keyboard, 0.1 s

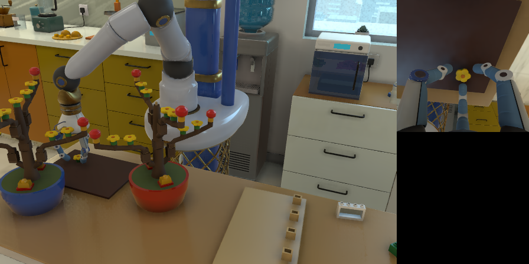R -372 555 1006, 0 100 0, -71 0 70, 45, tips 0 -31 147, 27 15 146, -26 15 147. Base. Camera 585, 1 42 91, 100 -1 0

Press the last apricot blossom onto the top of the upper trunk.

> x2 thumb 0 2 0 index -2 -1 0 middle 3 -1 0
